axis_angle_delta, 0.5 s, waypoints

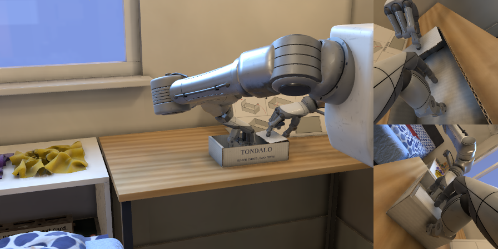R 654 -38 834, 30 37 -88, -6 93 37, 27, tips 14 21 134, 16 80 135, 7 47 80, -11 44 71. L 660 90 778, 0 -1 -100, -10 99 -1, 32, tips 13 -14 134, 17 -77 134, 7 -47 79, -11 -44 70. Base. Camera -709 713 1305, 92 -28 -27, -29 -96 -1

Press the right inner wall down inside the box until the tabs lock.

right position: 0.2 0.4 -0.9; rotation: -0.95 0.02 -0.30 19.9; gripper: 0.7; thumb: 0.0 0.8 -0.1; index: 0.0 -0.7 -0.1; middle: 0.0 0.0 -0.6; ring: 0.0 0.0 -0.5
left position: -0.1 0.0 -1.6; rotation: -0.89 0.28 -0.36 1.0; gripper: 3.6; thumb: 0.0 -0.2 0.0; index: -0.1 -1.0 0.1; middle: 0.0 0.0 0.0; ring: 0.0 0.0 0.0
base: 0.0 0.0 0.0
